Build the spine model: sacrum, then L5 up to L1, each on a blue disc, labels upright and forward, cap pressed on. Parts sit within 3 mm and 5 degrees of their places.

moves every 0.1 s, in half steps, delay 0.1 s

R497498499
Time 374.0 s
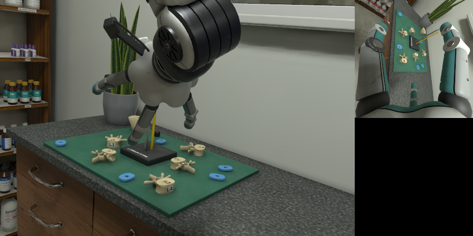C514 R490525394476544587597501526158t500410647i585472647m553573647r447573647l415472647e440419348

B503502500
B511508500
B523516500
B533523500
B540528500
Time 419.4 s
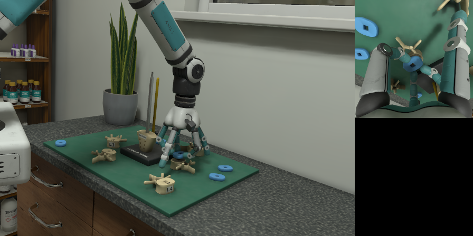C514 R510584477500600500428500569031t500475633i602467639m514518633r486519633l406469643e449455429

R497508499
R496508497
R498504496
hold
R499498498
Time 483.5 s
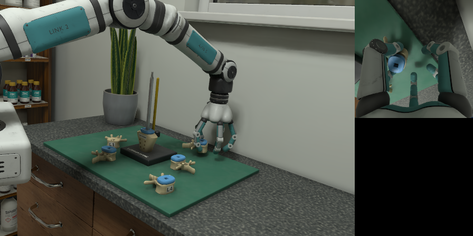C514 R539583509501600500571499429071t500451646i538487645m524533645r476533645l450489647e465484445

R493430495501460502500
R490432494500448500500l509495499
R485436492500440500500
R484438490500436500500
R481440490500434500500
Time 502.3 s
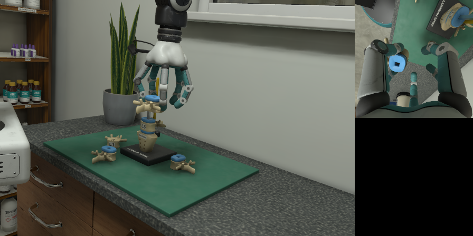C514 R494540457500600500594501534068t500452647i538488645m523532646r477532645l453490647e419436403

R480456535500424500500
R482458534500424500500
R481460533501424502500
R481462533501424502500
R483464532500424500500
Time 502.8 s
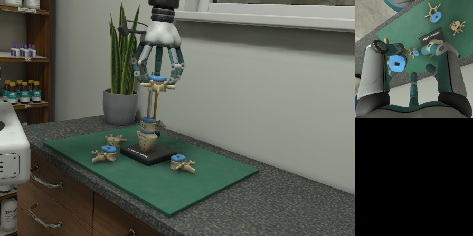C514 R489528467500600499548501588068t500452647i538488645m523532646r477532645l453490647e416436403

R482466530500424500500
R484470529500424500500
R485472528500426500500
R484474526500424500500
R485476524500424500500
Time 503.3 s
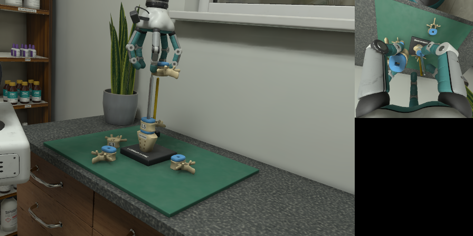C514 R484520476501600499478501598068t500452647i538488645m523532646r477532645l453490647e415436404

R486478521500424500500
R486480521500424500500
R488484520500424500500
R489486517502424499500
R491490514502424499500
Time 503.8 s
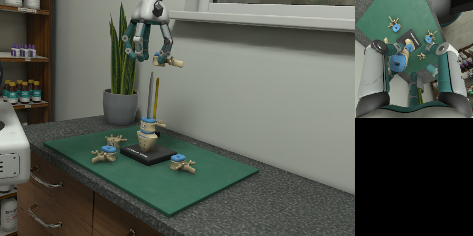C514 R481516483501600499419501559068t500452647i538488645m523532646r477532645l453490647e416436406

R492492511500426500500
R493498508500428500500
R493504508500434500500
R496510505500448500500
R496514502502464499500
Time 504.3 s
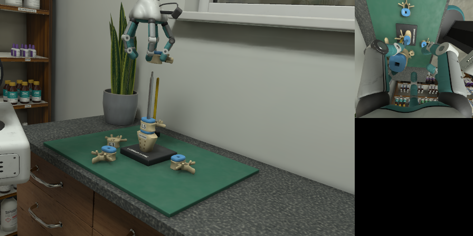C514 R479515486501600500400501497068t500452647i538488645m523532646r477532645l453490647e416436407

R497514499502478499500
R498510496
R498504496500498500500
hold
hold
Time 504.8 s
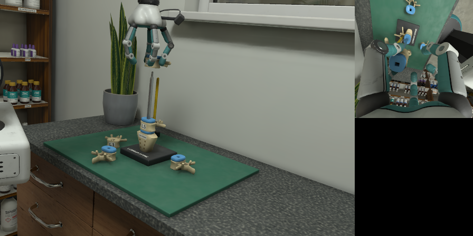C514 R479519487501600501402501482068t500452647i538488645m523532646r477532645l453490647e416437407

hold
R500500496502500499500
R501504497
R499506498503500496500
R499508498504500495500
R498508496
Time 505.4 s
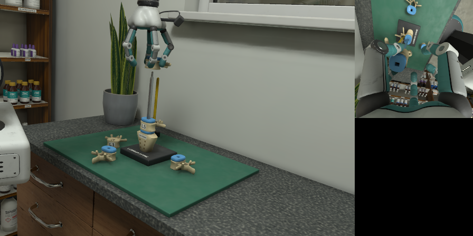C514 R479520487503600502402503482068t500452647i538488645m523532646r477532645l453490647e416436407

R500506496504500498500
hold
hold
R498498496
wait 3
R498500496
R498502496
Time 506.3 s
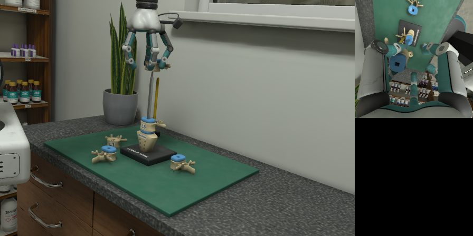C514 R479521487504600504402505483068t500452647i538488645m523532646r477532645l453490647e415436406

R499508498
R501512497
R500516496
R500520496
R498524496
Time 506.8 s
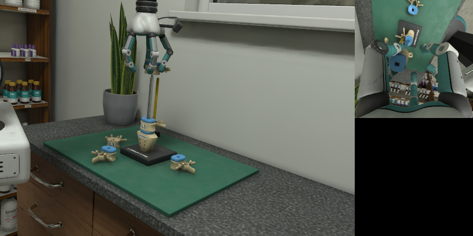C514 R479524487504600504402505483068t500452647i538488645m523532646r477532645l453490647e415436406

R498528496
R499530498501500497500
R498532496503500496500
R498534496506500495500
R499538494511500490500
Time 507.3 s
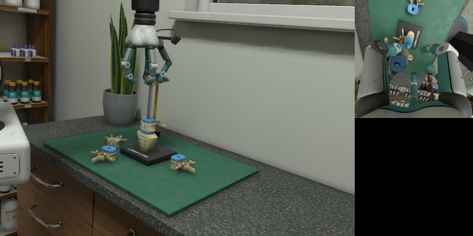C514 R479533487505600504402506483068t500452647i538488645m523532646r477532645l453490647e416437408

R497540495514500488500
R497540495518500486500
R497542495517500484500
R497542495517500484500
R498544496516500487500
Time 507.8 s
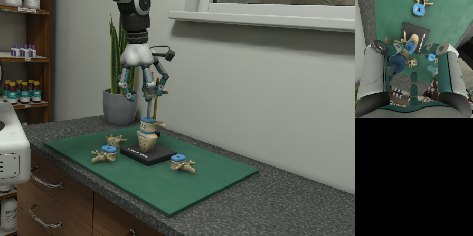C514 R479544487516597517403519484068t500452647i538488645m523532646r477532645l453490647e414436404

R500546496512500489500
R500548496507500492500
R498546496504500495500
R498536496
R500524496
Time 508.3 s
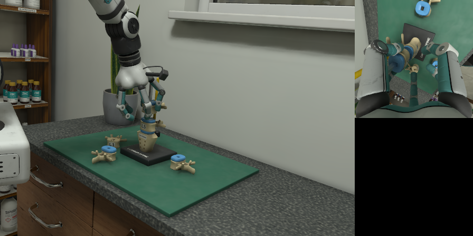C514 R479557487524593526405529486068t500452647i538488645m523532646r477532645l453490647e415436406

R500514496
R498506496
R498502496
hold
hold
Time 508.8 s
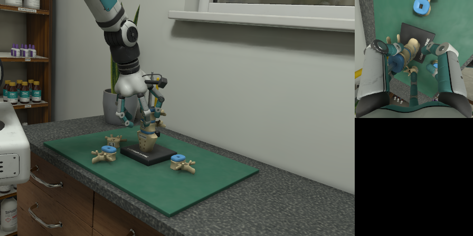C514 R479561487525593526405529486068t500452647i538488645m523532646r477532645l453490647e417437408

hold
Rt500503499l504498499
Rt500501500l501500500
Rt500499500i501500500m500501500r500501500l499500500
Rm501501500r499501500
Rt500499500i502499500m501502500r499502500l499499500
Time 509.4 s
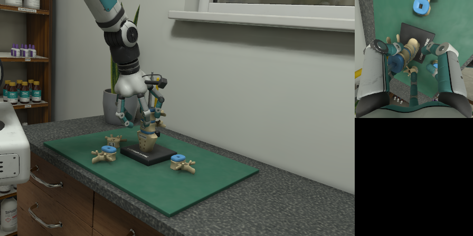C514 R479561487525593526405529486069t500451647i538488645m523532646r477532645l452490647e417437408

Rt500499500i502499500m501502500r499502500
Rt500495500i505498500m503504500r497504500l496497500
Rt500491500i512496501m508510501r493510501l493493500
Rt500489500i515495501m509512501r491512501l491492500
Rt500491500i514496501m509512501r491512501l492494500
